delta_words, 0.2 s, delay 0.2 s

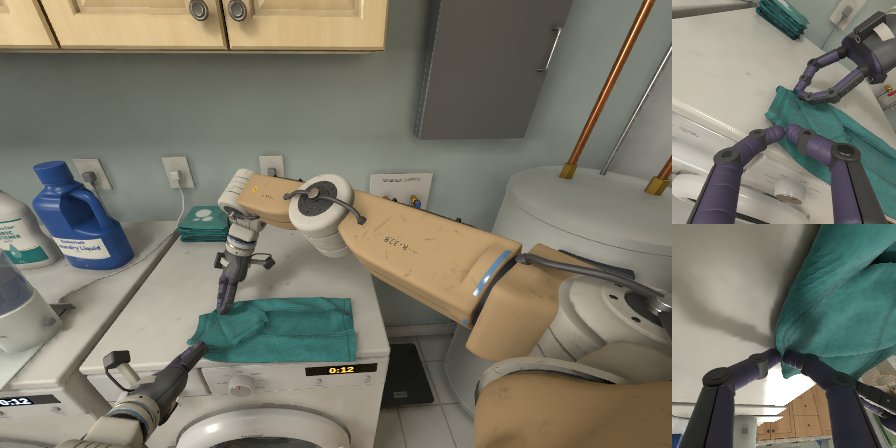R -258 480 417, -36 89 -28, 45 -10 -89, 0, tips 0 -11 143, 0 6 142. L -268 467 305, -4 43 90, 81 -51 28, 0, tips 0 10 144, 0 -7 144. Base. Head -45 31. Camera 498, 0 52 85, 100 0 0

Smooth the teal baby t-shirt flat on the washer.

R right 1 down 1 near 1 close 1t500514494i500481490 Lt500484492i500520489 B500500500
